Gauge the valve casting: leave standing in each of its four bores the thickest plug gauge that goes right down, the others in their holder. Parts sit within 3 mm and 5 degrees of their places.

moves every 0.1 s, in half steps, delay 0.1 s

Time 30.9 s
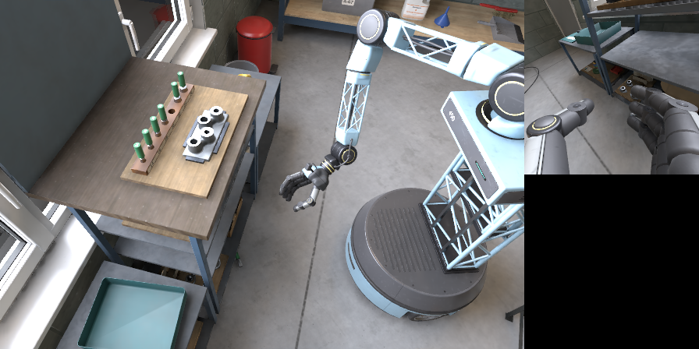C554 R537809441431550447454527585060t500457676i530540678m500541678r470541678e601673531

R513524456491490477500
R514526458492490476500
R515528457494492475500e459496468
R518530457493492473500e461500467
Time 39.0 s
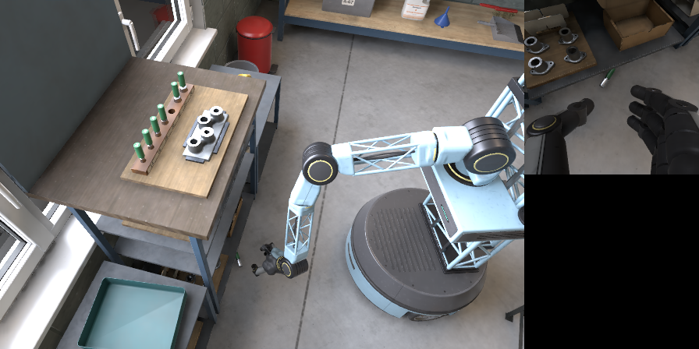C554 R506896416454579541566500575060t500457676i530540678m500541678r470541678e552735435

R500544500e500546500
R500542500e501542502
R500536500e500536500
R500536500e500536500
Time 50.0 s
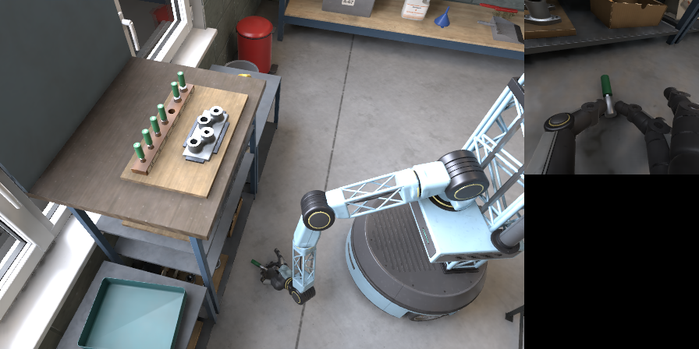C554 R514933421445557561569491572013t500479675i530596676m500516677r470592677e555785419

R494464505484500492500t500486500i500520488m500515501r500522487
R493462508477500485500t500491501i500516489r500519487
R493458508471498481500i500509492r500512490
R493458508467498479500i500508493r500509493
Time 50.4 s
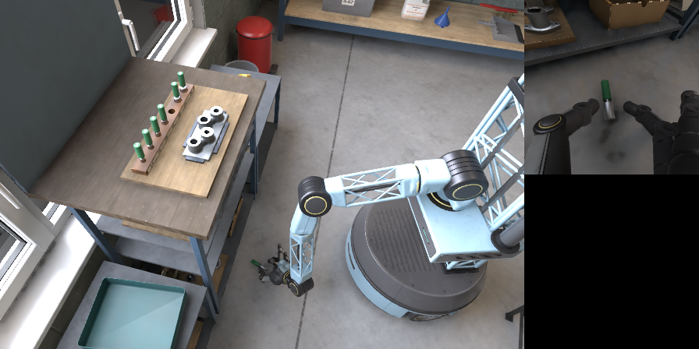C554 R513924421450570551568495573043t500466676i530620661m500532678r470621660e551769431

R491458509467498479500t500499500
R491464509470498480500r500505496
R495472506478498484500r500502498
R496480505485500489500r500501499
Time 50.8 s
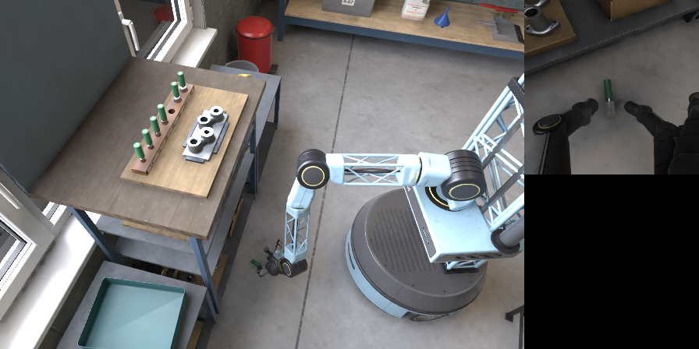C554 R511918423459584536567501574044t500465676i530624657m500533678r470624658e550756445

Rr500502498
hold
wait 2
Rt500498501m500502501r500502498
Rt500487505i500493506m500513504r500495504
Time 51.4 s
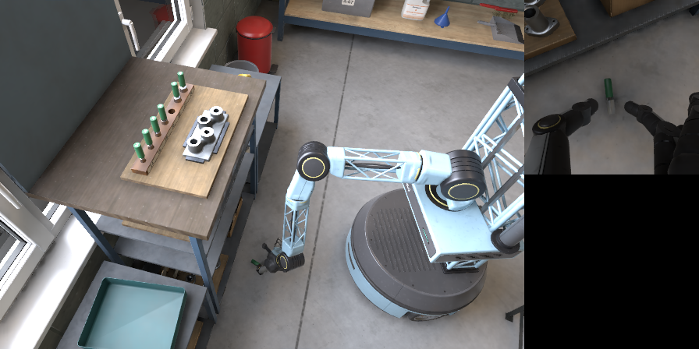C554 R511916423462587532567502574045t500465676i530624657m500533678r470623659e550752450

Rt500467506i500481514m500533505r500488509
Rt500453502i500473518m500543502r500479514
Rt500452495i500474515m500541497r500475513
Rt500468494i500482509
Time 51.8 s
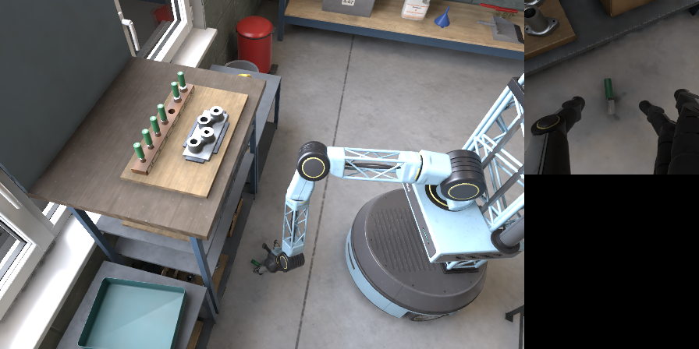C554 R511916423462587532567502574113t500431682i530604672m500568683r470603673e550752450

Ri500490504m500517496
Rr500498500
hold
R498500501499498498500t500501499i500497500m500497499r500497500
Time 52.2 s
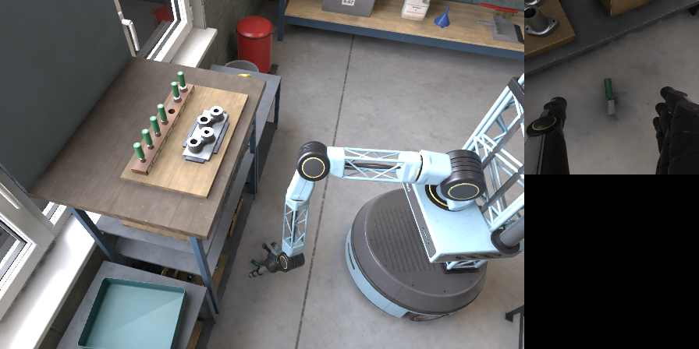C554 R511916423462587532567502574152t500408676i530591678m500591678r470591678e550752450

R496504501496498495500t500505499i500494500m500492500r500493500
R492506503494496492500t500509499i500491500m500490500r500490500
R489510505492494489500t500510500i500490500m500490500r500490500
R488510507489494485500t500510500i500489500m500489500r500490500
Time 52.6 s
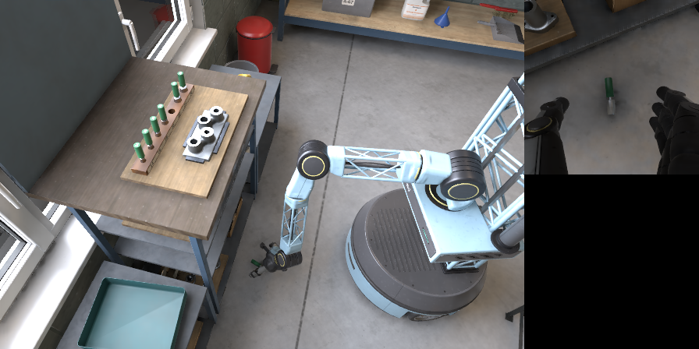C554 R510917424466590528565501576140t500416676i530581678m500580678r470580678e551751452

R488512507489494485500t500509500i500489500m500489500r500490500
R488510507489494485500t500507500i500489500m500489500r500489500
R489512508489494485500t500506500i500489500m500489500r500489500
R486512508489494485500t500506500i500489500m500489500r500489500
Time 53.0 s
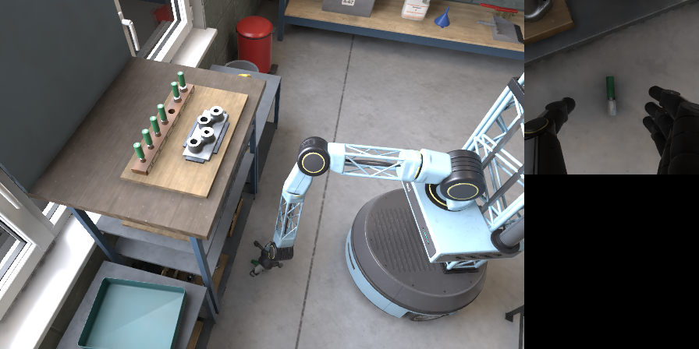C554 R508920424474594520562500578120t500425676i530569678m500568678r470569678e551750455

R489512508489494485500t500507499i500488500m500489500r500489500
R488512507489494485500t500508499i500488500m500489500r500489500
R488512507489496485500t500509499i500488500m500489500r500488500
R488512507489496485500t500510500i500488500m500488500r500488500
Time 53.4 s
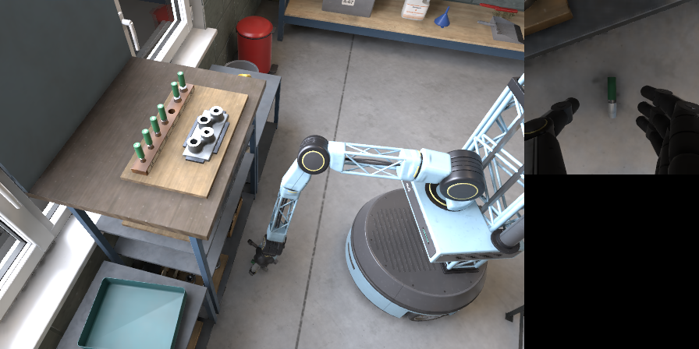C554 R505923426485598511559499581096t500434676i530554678m500553678r470555678e552753459

R486510508491494487500t500510500i500488500m500488500r500488500e509530533
R488512507491492487500t500511500i500488500m500488500r500488500e513534538
R489512505491494487500t500511500i500488500m500488500r500488500e515542541
R490510507491496487500t500510500i500488500m500488500r500488500e517542540
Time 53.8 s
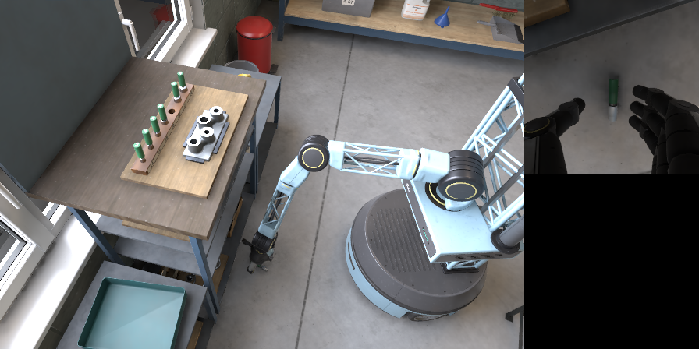C554 R503925427494600505555499583075t500443676i530542678m500541678r470542678e554758465

R491508504493496490500t500510500i500488500m500489500r500488500
R495506504494496495500t500511500i500495500m500494500r500494500
R498502501496498498500t500512500i500495500m500496500r500495500
R500500503t500512500i500498500
